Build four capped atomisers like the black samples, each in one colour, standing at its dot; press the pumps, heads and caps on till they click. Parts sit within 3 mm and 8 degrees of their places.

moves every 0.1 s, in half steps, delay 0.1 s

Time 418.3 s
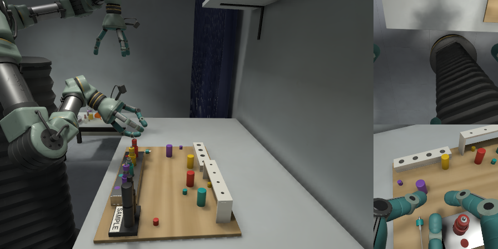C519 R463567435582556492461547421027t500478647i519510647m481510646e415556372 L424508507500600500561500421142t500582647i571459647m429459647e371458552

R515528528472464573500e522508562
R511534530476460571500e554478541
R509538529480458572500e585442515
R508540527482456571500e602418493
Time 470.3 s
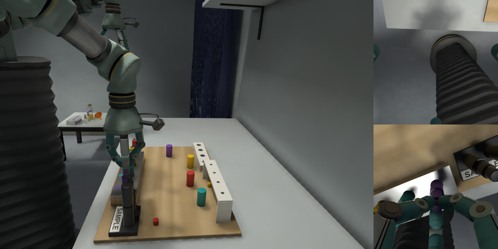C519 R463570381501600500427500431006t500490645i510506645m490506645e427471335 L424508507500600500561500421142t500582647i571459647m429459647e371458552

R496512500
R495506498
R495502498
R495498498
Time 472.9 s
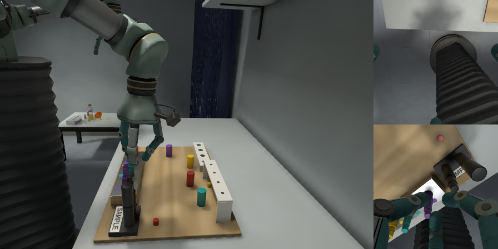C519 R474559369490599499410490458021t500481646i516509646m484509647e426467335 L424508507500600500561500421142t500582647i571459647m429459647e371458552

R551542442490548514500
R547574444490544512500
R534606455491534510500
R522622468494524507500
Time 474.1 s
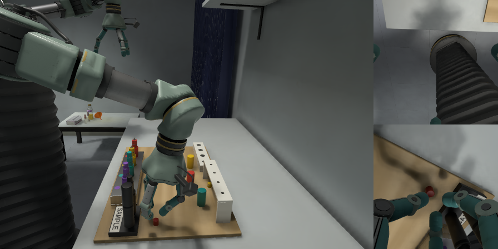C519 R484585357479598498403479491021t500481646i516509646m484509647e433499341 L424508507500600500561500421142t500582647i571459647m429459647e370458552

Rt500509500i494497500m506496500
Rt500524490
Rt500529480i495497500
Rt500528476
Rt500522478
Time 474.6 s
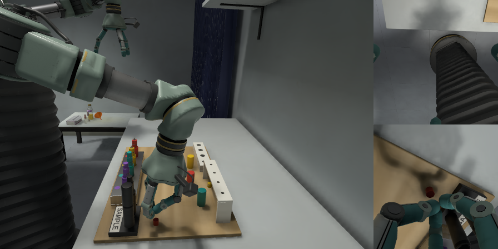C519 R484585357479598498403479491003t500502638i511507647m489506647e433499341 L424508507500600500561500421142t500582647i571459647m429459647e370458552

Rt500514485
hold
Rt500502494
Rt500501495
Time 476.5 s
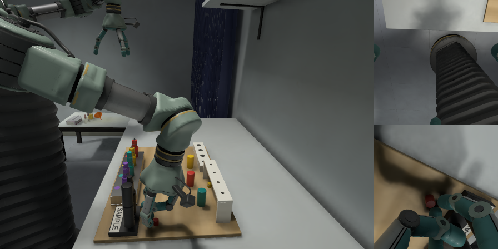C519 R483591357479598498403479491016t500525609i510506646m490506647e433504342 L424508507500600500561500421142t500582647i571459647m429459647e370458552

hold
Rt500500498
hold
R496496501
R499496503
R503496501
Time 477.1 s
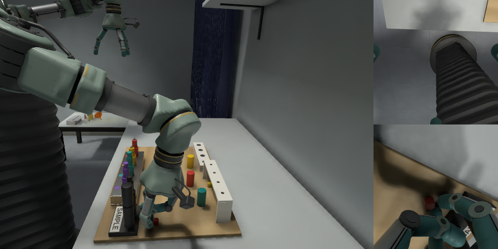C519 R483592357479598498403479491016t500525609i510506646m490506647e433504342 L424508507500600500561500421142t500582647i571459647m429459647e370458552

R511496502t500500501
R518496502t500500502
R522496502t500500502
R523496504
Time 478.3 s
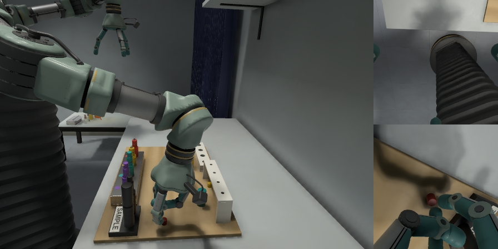C519 R489589357479598498403479491016t500525609i510506646m490506647e435507345 L424508507500600500561500421142t500582647i571459647m429459647e370458552

R503466501
hold
hold
Rt500500498
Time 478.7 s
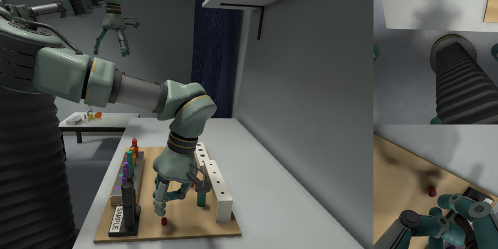C519 R490583358479598498403479491016t500525611i510506646m490506647e436505345 L424508507500600500561500421142t500582647i571459647m429459647e370458552

hold
hold
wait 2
Rt500491514i508505500m492505500
Rt500479527
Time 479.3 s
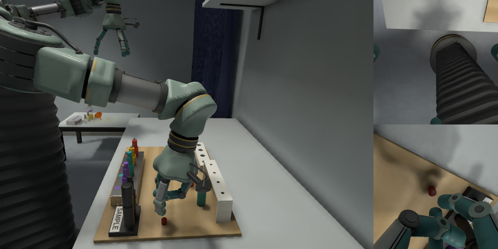C519 R490583358479598498403479491017t500525609i510506646m490506647e436504345 L424508507500600500561500421142t500582647i571459647m429459647e370458552

Rt500482521
Rt500481515
Rt500480510
Rt500479510
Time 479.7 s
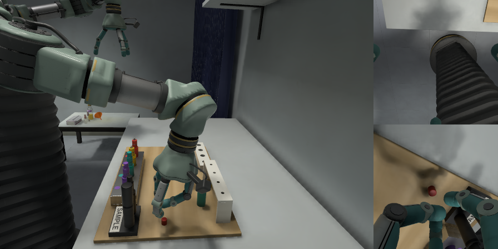C519 R490583358479598498403479491013t500502636i518510646m482510647e436504345 L424508507500600500561500421142t500582647i571459647m429459647e370458552

Rt500485505
Rt500495499
Rt500499498
Rt500494504
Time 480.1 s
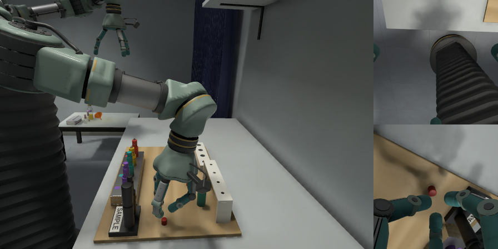C519 R490583358479598498403479491021t500486642i518511646m482511647e436504345 L424508507500600500561500421142t500582647i571459647m429459647e370458552

hold
Rt500495504
hold
hold
R496492500502500495500t500502499i498499499m503498499
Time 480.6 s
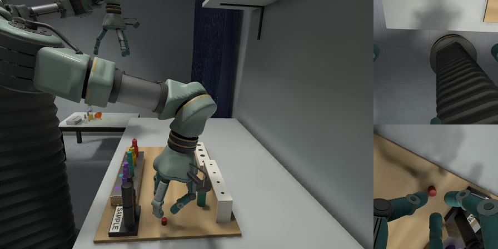C519 R490583358479598498403479491026t500480647i518511646m482511647e436505345 L424508507500600500561500421142t500582647i571459647m429459647e370458552

R493490498502498489500t500506498i494496497m507496497
R493492498502496478500t500502500i498499500m502498499
R491498499503496469500t500504498i495497498m505497497
R489502500505494468500t500497501i502501502m497502502
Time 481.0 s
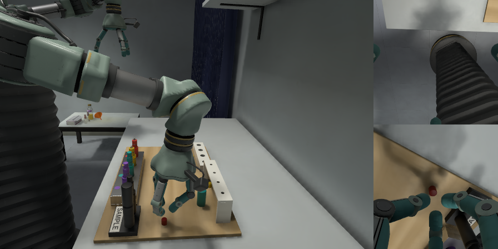C519 R490583358486599498402485490017t500483646i515509645m486508645e434501342 L424508507500600500561500421142t500582647i571459647m429459647e370458552

R490502502505496473500m497502502
Ri503502502
hold
hold
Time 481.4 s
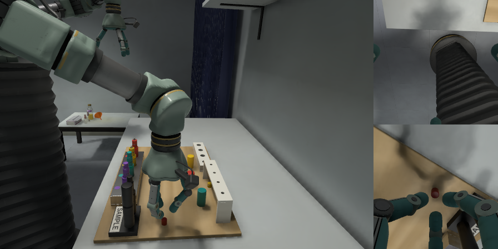C519 R490584358499600500401499488022t500481646i516509647m484509647e432490338 L424508507500600500561500421142t500582647i571459647m429459647e370458552

hold
hold
hold
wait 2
R496496500
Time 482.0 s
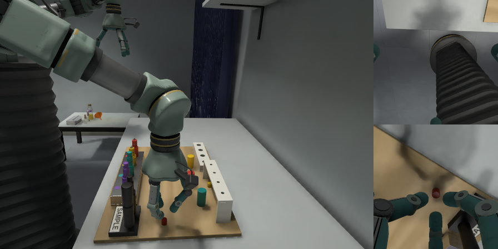C519 R490584358500600500401500488022t500481646i517510647m484509647e432489338 L424508507500600500561500421142t500582647i571459647m429459647e370458552

hold
R496496500
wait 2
R495502498499498498500
R495510498
R496524500
R496534500
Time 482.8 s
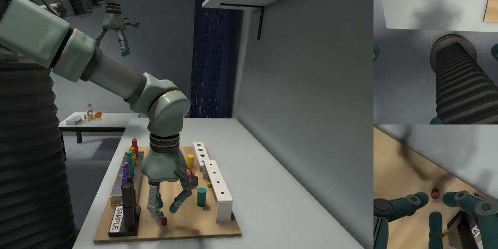C519 R490584358500600500401500487022t500481646i517510647m484509647e432489338 L424508507500600500561500421142t500582647i571459647m429459647e370458552

R496534501
R496528500
R496516501
hold
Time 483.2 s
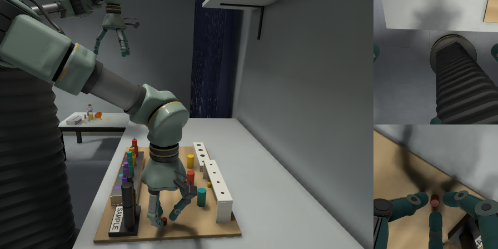C519 R490590358500600500401500487022t500481646i517510647m484509647e431494338 L424508507500600500561500421142t500582647i571459647m429459647e370458552

hold
hold
hold
Rt500504500i496497500m505497500
hold
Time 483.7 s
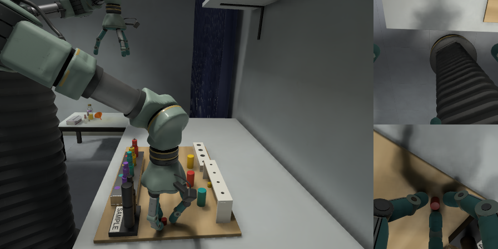C519 R489591358500600500401500487022t500481646i517510647m484509647e431495338 L424508507500600500561500421142t500582647i571459647m429459647e370458552

Rt500505500i495497500m505497500
Rt500504501i495497500m505497500
Rt500504500i495498500m505497500
Rt500501500i497499500m503498500
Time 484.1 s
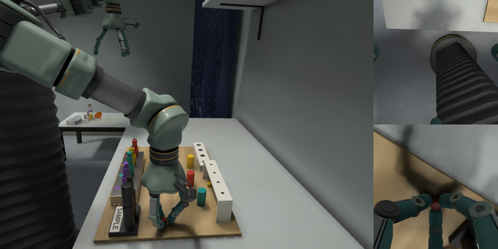C519 R490591358500600500401500487010t500486647i512506647m489506647e431495338 L424508507500600500561500421142t500582647i571459647m429459647e370458552

Rt500505497i494497496m506496496
Rt500509495i488493492m512493492
Rt500512493i484491489m516491489
Ri485491491
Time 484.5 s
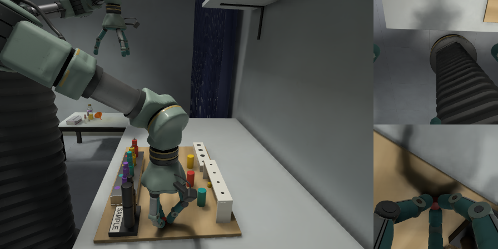C519 R489591358500600500401500487008t500487646i510506646m490505647e431495338 L424508507500600500561500421142t500582647i571459647m429459647e370458552

R496488500i486492491
R496474501m514492491
R490448512t500511495
R482422531
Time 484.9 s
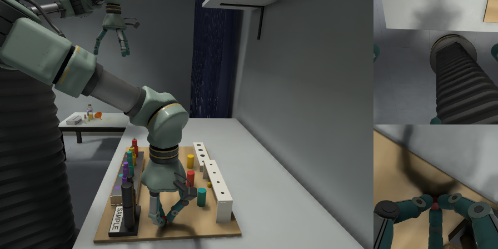C519 R489589358500600500401500487007t500487646i510505646m491505646e431494338 L424508507500600500561500421142t500582647i571459647m429459647e370458552

R469408559
R456412585
R444426607
R439440620
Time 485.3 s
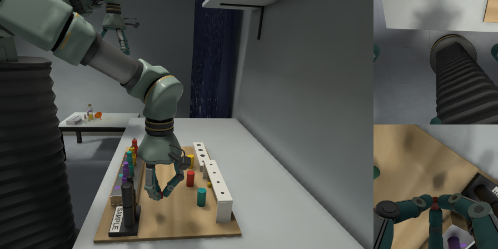C519 R486577367501600500401500487007t500487646i510505646m491505646e431483337 L424508507500600500561500421142t500582647i571459647m429459647e370458552

R436450625
R436454629
R434458630
R434458630
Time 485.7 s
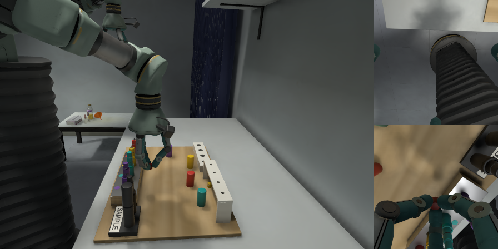C519 R476570386500600500401500487007t500487646i510505646m491505646e432483338 L424508507500600500561500421142t500582647i571459647m429459647e370458552

R436458629
R438456629
R440460628
R440464628i487491492m514491491
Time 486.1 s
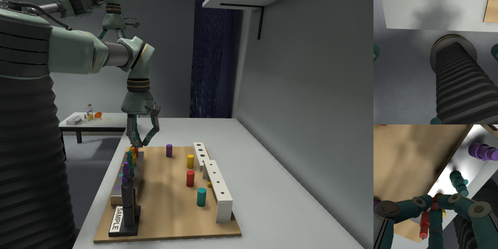C519 R467564406500600500401500487007t500487646i510505646m491505646e434499342 L424508507500600500561500421142t500582647i571459647m429459647e371458552

R447476612
R456490587
R470500556
hold
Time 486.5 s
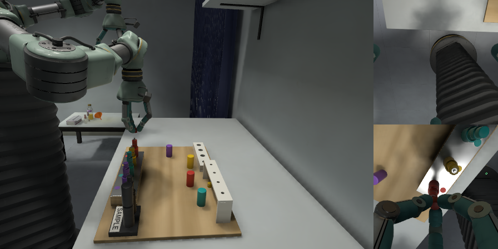C519 R460561423501600500401500487007t500487646i510505646m491505646e442510354 L424508507500600500561500421142t500582647i571459647m429459647e371458552

hold
hold
hold
hold
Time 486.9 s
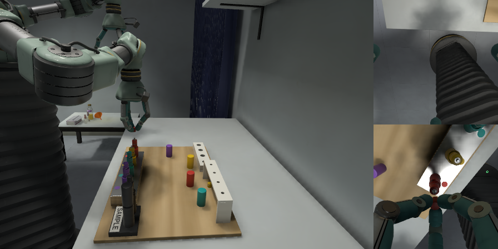C519 R458561425500600500401500487007t500487646i510505646m491505646e443512357 L424508507500600500561500421142t500582647i571459647m429459647e371458552

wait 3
R498498501
hold
hold
R498498501
hold
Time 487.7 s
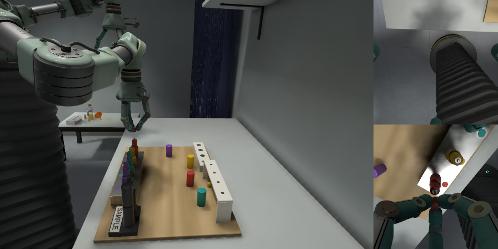C519 R459561425500600500401500487007t500487646i510505646m491505646e443512358 L424508507500600500561500421142t500582647i571459647m429459647e371458552

hold
R496500500
R496504500
R496508501
R496512501497500499500
R499514503
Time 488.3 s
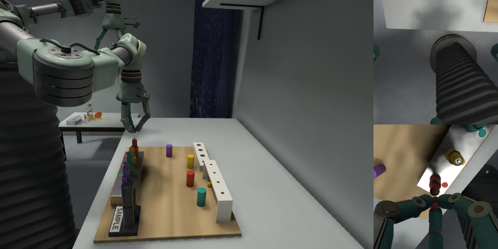C519 R459562425500600500401500487007t500487646i510505646m491505646e443513358 L424508507500600500561500421142t500582647i571459647m429459647e371458552

R496514501
R496514501498500501500
R496512501
R496512501
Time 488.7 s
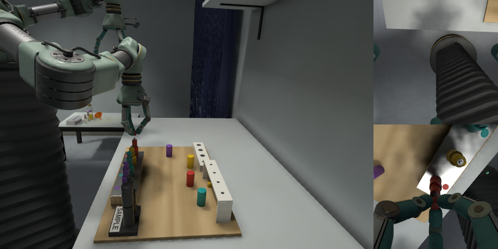C519 R459565426501600499401500487007t500487646i510505646m491505646e443515358 L424508507500600500561500421142t500582647i571459647m429459647e371458552

R498512501
R497512499
R497512499
R496512500
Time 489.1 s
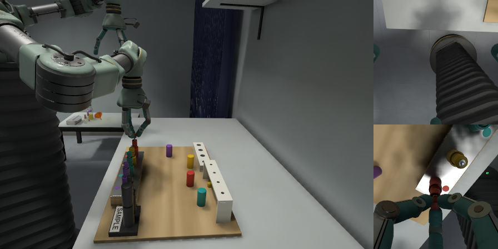C519 R459567426500600498401500487007t500487646i510505646m491505646e442516359 L424508507500600500561500421142t500582647i571459647m429459647e371458552

R496510500
hold
hold
R498496501
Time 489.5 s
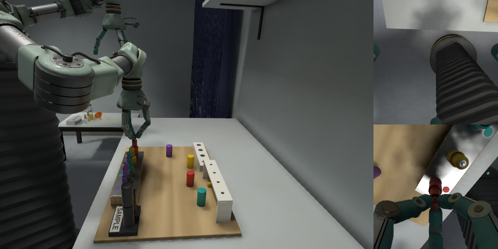C519 R459568426500600498401500487007t500487646i510505646m491505646e442516359 L424508507500600500561500421142t500582647i571459647m429459647e371458552

Rt500512494m513491491
hold
hold
hold
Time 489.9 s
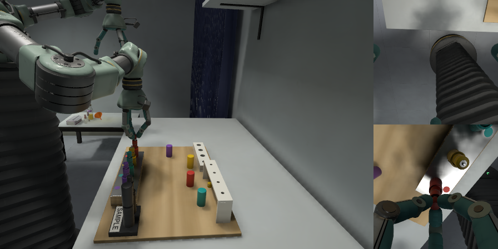C519 R459568426500600498401500487007t500487646i510505646m491505646e442516359 L424508507500600500561500421142t500582647i571459647m429459647e371458552

hold
R496502500t500518490i480487486m520487485
R496506500t500522486i475485480m525484479
R496510500t500523486i474484480
R497512497
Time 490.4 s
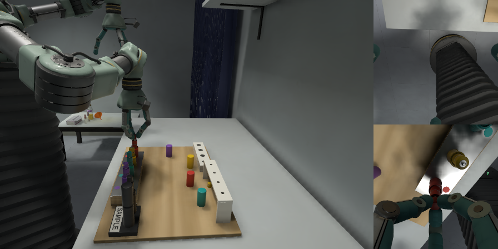C519 R459568426500600498401500487006t500488646i510505646m491505646e442516359 L424508507500600500561500421142t500582647i571459647m429459647e371458552

R497516497m525484480
R497520497
R497522499
R496522500
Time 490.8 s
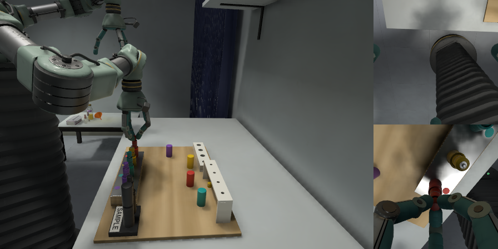C519 R459569425501600499401500487006t500488646i510505646m492505645e442517358 L424508507500600500561500421142t500582647i571459647m429459647e371458552

R496524500t500521487i473485479m526485479
R495524498
R495520498
R499498498500500500500
R497498499
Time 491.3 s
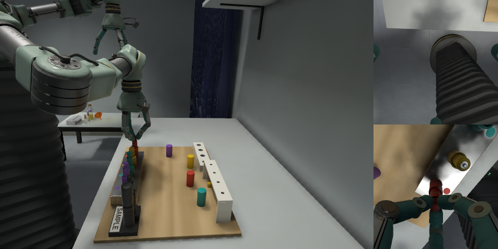C519 R459569426501600499401501487006t500488645i510505645m492505645e442517358 L424508507500600500561500421142t500582647i571459647m429459647e371458552

hold
hold
hold
hold
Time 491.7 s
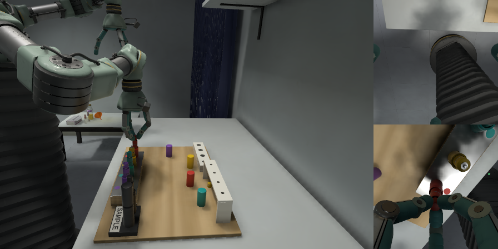C519 R459569425501600499401501487006t500488645i509505645m492505645e442517358 L424508507500600500561500421142t500582647i571459647m429459647e371458552

R493500498499500503500t500514493i482490488m518489488
Rt500503499i495497498m505497498
R496500500t500499500i501500500m499500500
Rt500498500i502501500m498501500
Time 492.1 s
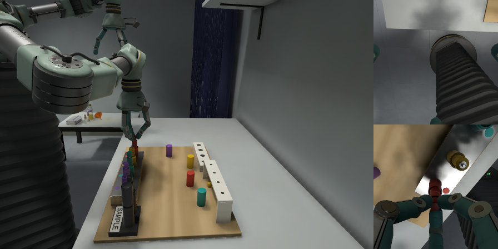C519 R458569425501600499401500487007t500487646i510505646m491505646e442517358 L424508507500600500561500421142t500582647i571459647m429459647e371458552

Rt500497499i502502499m498502499
R497498499t500495500i505503500m495504500
R497494499t500488500i511507500m488507500
R498486501t500491501i509505501m490505501
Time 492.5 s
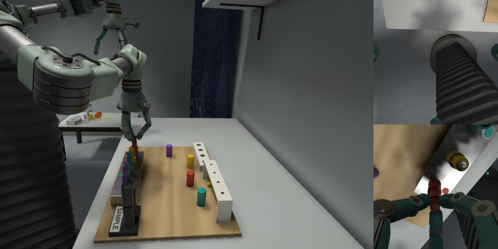C519 R458569425500600498401500487014t500483645i513507646m488507645e442517358 L424508507500600500561500421142t500582647i571459647m429459647e371458552

R496472501t500495501i506504501
R501462504
R526464518
R556478534
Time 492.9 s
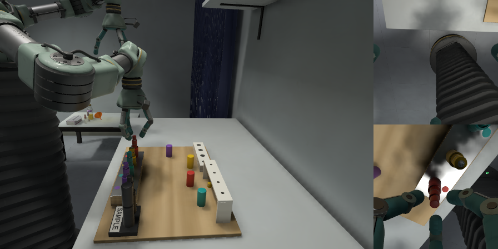C519 R458567425500600498401500487034t500475647i521512647m479512646e443515358 L424508507500600500561500421142t500582647i571459647m429459647e371458552

R584510551501500502500
R600540560
R606564564e514574604
R603570561502500499500e507576609
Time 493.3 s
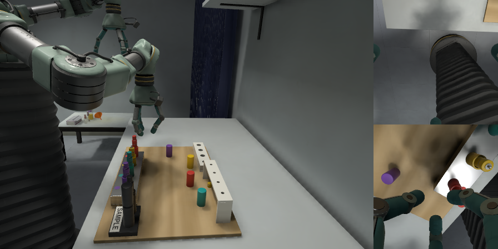C519 R469566431499600499401499487034t500475647i522513647m479512646e446518367 L424508507500600500561500421142t500582647i571459647m429459647e371458552

R584562551502500499500
R561546537
R535528523
hold
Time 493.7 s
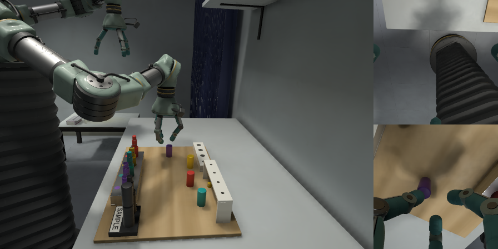C519 R484576440498600499401498487034t500475647i522513647m479512646e448527381 L424508507500600500561500421142t500582647i571459647m429459647e371458552

hold
hold
hold
R498502501
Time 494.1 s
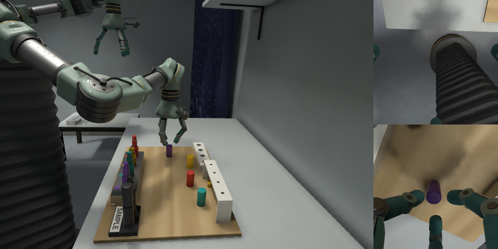C519 R486578441499600499401499487034t500475647i522513647m479512646e448529384 L424508507500600500561500421142t500582647i571459647m429459647e371458552

R501508502501500497500
R501520502
R501530502501500497500
R498532501
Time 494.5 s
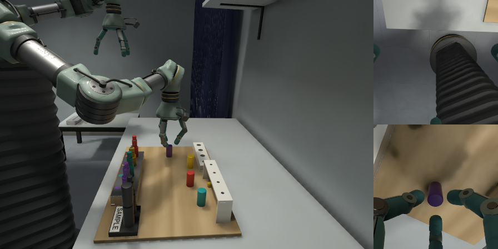C519 R487580441500600500401500487034t500475647i522513647m479512646e447530384 L424508507500600500561500421142t500582647i571459647m429459647e371458552

R498526501
R497514499
hold
R496500500
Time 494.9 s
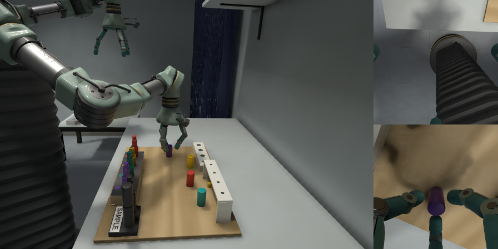C519 R487585442500600500401500487034t500475647i522513647m479512646e446532385 L424508507500600500561500421142t500582647i571459647m429459647e371458552

hold
hold
Rt500504500i496498500m503498501
Rt500505500i496497500
Rt500505500i495497500m504498500
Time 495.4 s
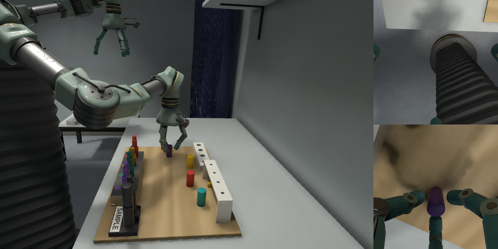C519 R487585441500600500401500487031t500477647i520512647m479512647e445533384 L424508507500600500561500421142t500582647i571459647m429459647e371458552

Rt500505500i495497500m505497500
Rt500505500i495497500m505497500
Rt500505500i495497500m505497500
Rt500501499i498499499m502499499
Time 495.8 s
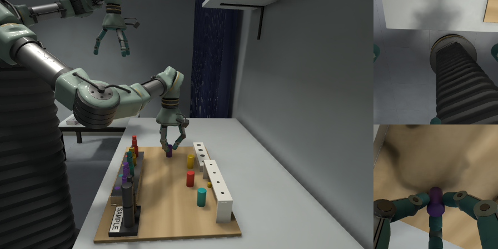C519 R487585441500600500401500487020t500482647i515509647m484509647e445533384 L424508507500600500561500421142t500582647i571459647m429459647e371458552

Rt500507497i491495495m510495495
Rt500513493i483491490m517490490
Rt500516492i480488487m521488487
R497494499m520488487
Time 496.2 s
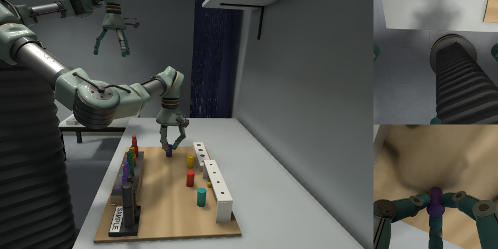C519 R487585441500600500401500487017t500484646i514508646m485509647e445533384 L424508507500600500561500421142t500582647i571459647m429459647e371458552

R493486494
R490472480t500515492i480489488
R480458452i480490488m519489488
R468446422
